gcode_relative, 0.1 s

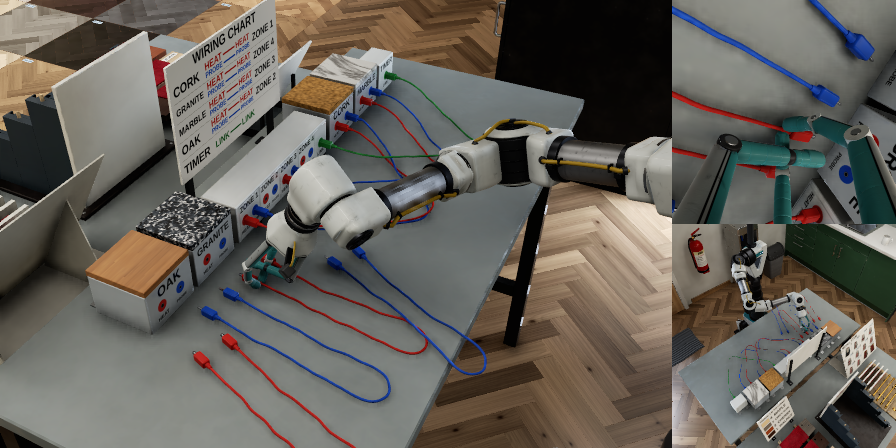R 724 -145 12, 45 -10 -89, 87 -19 46, 22, tips 0 37 173, 7 1 200, -7 2 200. Base. Camera 246 740 936, 28 -73 -62, -93 -36 0

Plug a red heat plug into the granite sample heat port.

G91 G1 X0.0 Y0.0 Z0.0 A0.0 B0.0 C0.0 S23.3
M100 (index) -0.1 1.0 -0.2
